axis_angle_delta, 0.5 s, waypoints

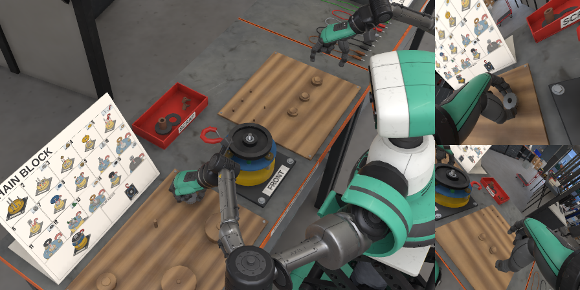R 363 -264 1104, 1 0 -100, 94 34 1, 47, tips 15 4 124, 15 89 126, 7 43 74, -10 40 66, -21 39 59. L 507 259 906, 0 0 -100, -95 -32 0, 33, tips 15 -21 124, 24 -69 125, 7 -69 125, -10 -40 64, -21 -40 57. Base. Camera 23 837 2048, 35 -53 -77, -83 -56 0

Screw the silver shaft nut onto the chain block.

right position: 0.0 0.0 0.0; gripper: 4.7; thumb: 0.0 -0.1 0.0; index: 0.0 0.0 0.0; middle: 0.0 0.0 0.0; ring: 0.0 0.0 0.0; little: 0.0 0.0 0.0
left position: -0.2 -0.4 4.0; rotation: -0.20 -0.63 0.75 0.3; gripper: 1.9; thumb: 0.2 -1.8 -0.4; index: -0.1 0.9 -0.2; middle: 0.0 0.8 -0.3; ring: 0.0 0.0 -0.5; little: 0.0 -0.1 -0.3
base: 0.0 0.0 0.0
